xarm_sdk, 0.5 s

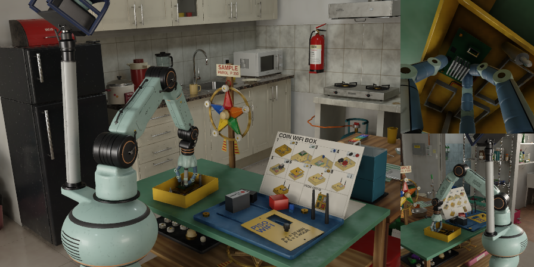R 489 185 39, -1 10 -99, 14 -98 -10, 25, tips 0 -42 146, 9 5 146, -8 5 146. Base. Camera -844 -1268 804, 68 69 -26, 70 -71 -5
arm.set_servo_cartesian([489.1, 184.8, 38.5, -174.2, -0.4, 8.3])
arm.set_gripper_position(152)
arm.move_thumb(0.0, -41.8, 146.1)
arm.move_index(9.1, 5.1, 145.9)
arm.move_middle(-8.3, 5.0, 146.5)
base.move(0.0, 0.0, 0.0)

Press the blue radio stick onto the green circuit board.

arm.set_servo_cartesian([489.3, 184.9, 54.2, -174.2, -0.4, 8.3])
arm.set_gripper_position(153)
arm.move_thumb(0.0, -42.0, 146.1)
arm.move_index(8.8, 5.2, 146.4)
arm.move_middle(-9.1, 5.0, 146.0)
base.move(0.1, -0.2, 0.0)
